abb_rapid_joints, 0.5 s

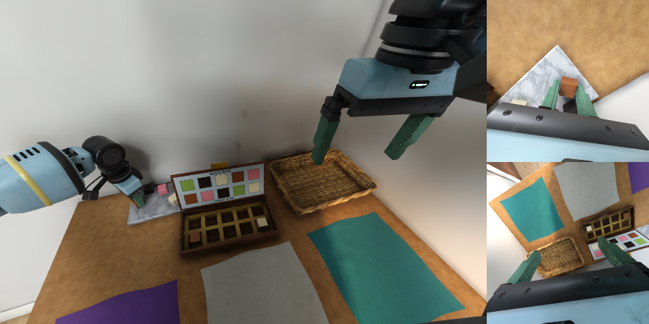R joints 132 44 -65 116 -63 115 -99, 384 -197 358, 0 0 -100, 0 100 0, 110. L joints 105 45 -88 81 82 -82 -3, 576 307 34, 0 1 -100, 64 76 1, 31. Torso joints 397. Base. Head -6 43. Camera 200 -8 526, 73 -7 -68, -10 -99 0
T_ROB_R: MoveAbsJ [131.6,43.6,-65.2,116.2,-63.5,115.1,-99.1], vmax, fine, tool0;
T_ROB_R: g_MoveTo 110.0;
T_ROB_L: MoveAbsJ [104.7,44.7,-88.3,81.4,81.7,-81.7,-2.9], vmax, fine, tool0;
T_ROB_L: g_MoveTo 30.9;
Set_torso [397.0];
Set_base [0.0,0.0,0.0];
Set_head [-5.8,42.9];

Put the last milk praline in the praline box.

T_ROB_L: MoveAbsJ [105.2,45.0,-88.0,82.0,81.9,-82.5,-2.7], vmax, fine, tool0;
T_ROB_L: g_MoveTo 26.4;
Set_base [-0.2,-0.1,0.0];
Set_head [-5.9,42.9];
